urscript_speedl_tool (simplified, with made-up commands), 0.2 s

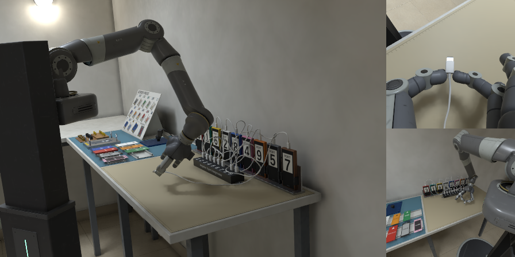R -161 476 1594, -60 74 31, 32 -14 94, 8, tips 0 -18 158, 30 95 176, 0 13 160, -30 101 174. Base. Camera 537, -1 19 98, 100 7 0

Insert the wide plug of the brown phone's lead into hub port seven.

speedl(in_tool([0.097, 0.055, -0.163, -0.10, -0.11, -0.03]), a=5)
rq_move(255)
set_thumb([0.000, 0.000, 0.000])
set_index([0.000, 0.000, 0.000])
set_middle([0.000, 0.000, 0.000])
set_ring([0.000, -0.009, 0.005])
set_base([0.000, 0.000, 0.00])
